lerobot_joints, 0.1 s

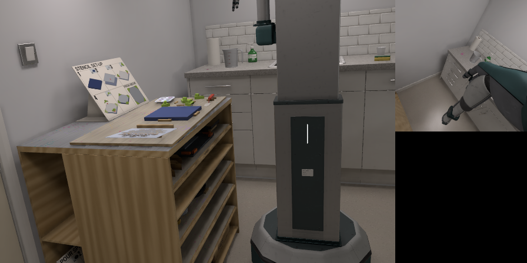R joints -41 13 101 30 25, 468 393 1325, -16 20 -97, 93 36 -8, 71, tips 15 -12 123, 15 105 124, 6 43 74. Torso joints 842. Base. Camera -1600 -11 1227, 91 31 -28, 29 -95 -9
{"j1.pos": -41.1, "j2.pos": 13.5, "j3.pos": 101.4, "j4.pos": 30.2, "j5.pos": 24.9, "grip.pos": 74, "thumb_x.pos": 14.6, "thumb_y.pos": -11.5, "thumb_z.pos": 123.2, "index_x.pos": 15.0, "index_y.pos": 105.3, "index_z.pos": 123.8, "middle_x.pos": 6.0, "middle_y.pos": 43.2, "middle_z.pos": 74.3, "t1.pos": 841.6, "forward.pos": 0.0, "left.pos": 0.0, "turn_left.pos": 0.0}

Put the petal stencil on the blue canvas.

{"j1.pos": -41.0, "j2.pos": 13.7, "j3.pos": 101.2, "j4.pos": 30.2, "j5.pos": 24.8, "grip.pos": 74, "thumb_x.pos": 14.6, "thumb_y.pos": -11.7, "thumb_z.pos": 123.4, "index_x.pos": 15.0, "index_y.pos": 104.5, "index_z.pos": 123.9, "middle_x.pos": 6.1, "middle_y.pos": 43.2, "middle_z.pos": 73.7, "t1.pos": 841.6, "forward.pos": -46.6, "left.pos": -0.1, "turn_left.pos": 0.1}
